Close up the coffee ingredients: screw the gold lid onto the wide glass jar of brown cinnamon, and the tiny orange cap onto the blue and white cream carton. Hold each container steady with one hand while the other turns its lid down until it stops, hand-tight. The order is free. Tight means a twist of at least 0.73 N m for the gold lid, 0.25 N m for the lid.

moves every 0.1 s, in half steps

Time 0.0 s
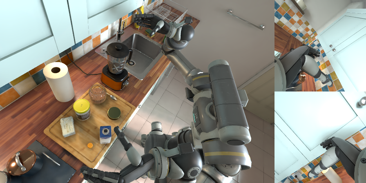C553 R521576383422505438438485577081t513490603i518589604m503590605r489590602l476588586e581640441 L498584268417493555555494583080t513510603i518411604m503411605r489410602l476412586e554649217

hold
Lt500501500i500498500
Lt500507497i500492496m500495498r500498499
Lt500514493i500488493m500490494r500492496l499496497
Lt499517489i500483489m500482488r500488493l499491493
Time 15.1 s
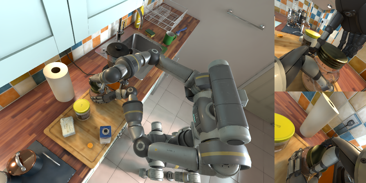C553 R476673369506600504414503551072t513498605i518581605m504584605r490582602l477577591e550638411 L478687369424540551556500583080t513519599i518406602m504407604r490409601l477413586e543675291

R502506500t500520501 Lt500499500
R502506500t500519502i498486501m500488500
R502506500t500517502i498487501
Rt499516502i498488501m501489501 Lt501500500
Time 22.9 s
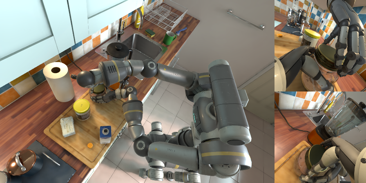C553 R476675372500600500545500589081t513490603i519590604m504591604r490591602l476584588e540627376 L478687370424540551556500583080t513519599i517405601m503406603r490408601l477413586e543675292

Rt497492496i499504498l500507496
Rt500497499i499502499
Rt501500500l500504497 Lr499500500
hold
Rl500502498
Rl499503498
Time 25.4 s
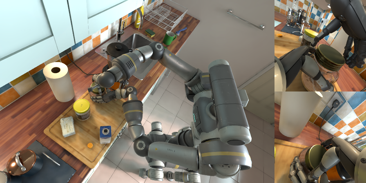C553 R476675371500600500444500583081t513486601i517591603m504593603r489593600l476591584e549618403 L478687370424540551556500583080t513519599i517405601m503406603r489408601l477413586e543675292

R502500498500430500500
R502500498500432500500
R504500499498432500500t500503502i500495502m500497502r500497502l500495503
R504500499498430500500t500506503i500493502m500494502r500493502l500494504
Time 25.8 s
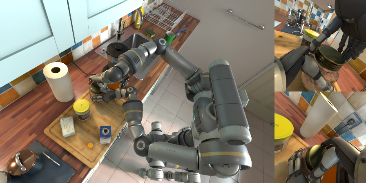C553 R476675370500600500410500545081t513486601i517590604m504593604r489593601l476590584e555618414 L478687370424540551556500583080t513519599i517405601m503406603r489408601l477413586e543675292

R502500500500446500500t500509503m500491502r500490501l500494503
R500500500500474500500t500505502i500495501m500495501r500495500l500496502
Rt500503501m500496500r500496500
Rt500504501i500496501r500496500l500501500
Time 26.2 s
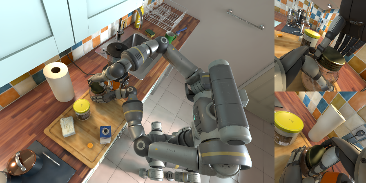C553 R476675370500600500402500521080t513492604i517584606m504585605r490584602l476583588e558620419 L478687370424540551556500583080t513519599i517405601m503406603r489408601l477413586e543675292

R500502502500518500500t500526502i500486502m500493500l500499501
R498504502500548500500t501545498i500476501m500488500l500497501e482486469
R496502503500570500500t502546497i499474501m500487500
R496502503502578500500t502543497i499473499m500484499r500492501
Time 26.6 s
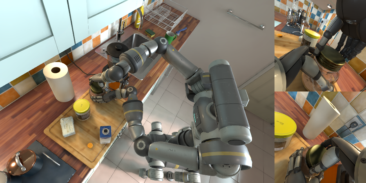C553 R476675370500600499409500542073t513498605i518582606m504584605r489582602l476581589e554618413 L478687370424540551556500583080t512519599i517406601m503406603r489408601l477413586e543674292

R496502503502578500500t501537499i499475500m500485500l500497502
R496502503500578500500t501534500i499477500m500486500r501493501
R499502504500578500500t500531501i498481500m500488500r501495500
R498502502500578500500t500529501i498483500m500490500r501496500
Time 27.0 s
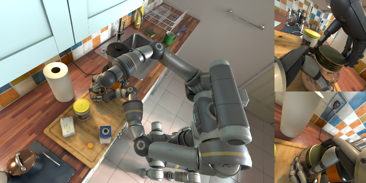C553 R475675371500600500453500588073t513496605i518581606m503582605r489579602l476578591e548619400 L478687370424540551556500583080t512519599i517406601m503407604r489408601l477413586e543674292

R500502502500578500500t500527502i498484501m500491500r501497500
R500502502500578500500t500525502i499485501
R500502502500578500500t499522502i499486501m501492500
R500502502500576500500t499522502
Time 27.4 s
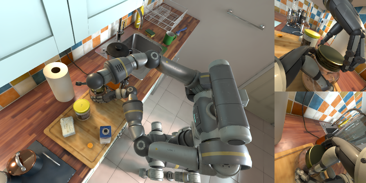C553 R475675372500600500502500600074t514496605i518581605m503582605r489580602l476577591e542623386 L478687370424540551556500583080t512519599i517406601m503407604r489408601l477413586e543674292

R502502502500560500500t499521502
R502502500500530500500
hold
R500502500
